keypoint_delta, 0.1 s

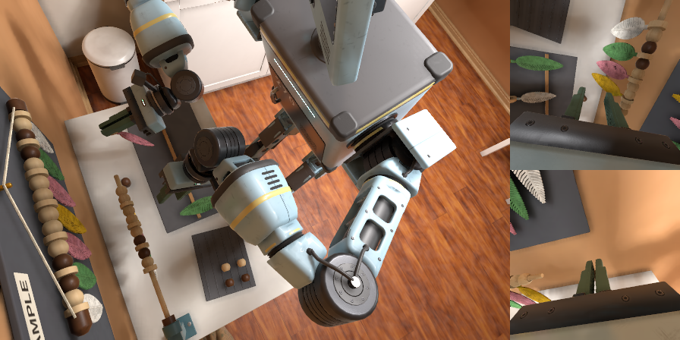R -213 693 351, -84 33 -42, -45 1 89, 5. L -57 704 204, -44 87 -22, -80 -49 -36, 36. Base. Camera 919, 17 92 36, 98 -19 0

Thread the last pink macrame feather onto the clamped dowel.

R513512456490467501495467492 L523526466521519513528506512 B500500500
